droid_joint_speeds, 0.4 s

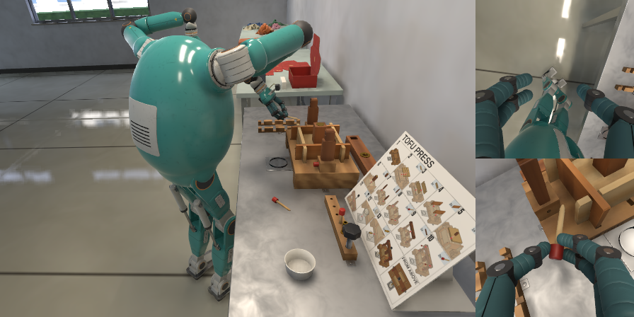R joints 107 32 -111 115 77 -95 -88, 394 -173 895, 30 -62 -73, -95 -29 -14, 9, tips 0 -13 145, 12 11 145, -12 15 146. L joints 56 96 -25 129 -70 99 8, 310 330 1068, 1 0 -100, 71 -70 0, 56, tips 0 37 146, 12 -36 147, -12 -36 146. Torso joints 482. Base. Camera -663 -904 1418, 61 61 -51, 68 -73 -5

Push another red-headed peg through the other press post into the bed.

[-0.12, -0.20, -0.15, -0.16, 0.04, 0.06, -1.02, 1.00, 0.000, 0.000, 0.000, 0.000, 0.000, 0.000, 0.000, 0.000, 0.000, 0.00, 0.00, 0.00, 0.00, 0.00, 0.00, 0.00, 0.55, 0.000, 0.000, 0.000, 0.000, 0.000, 0.000, 0.000, 0.000, 0.000, 0.000, 0.000, 0.000, 0.000]
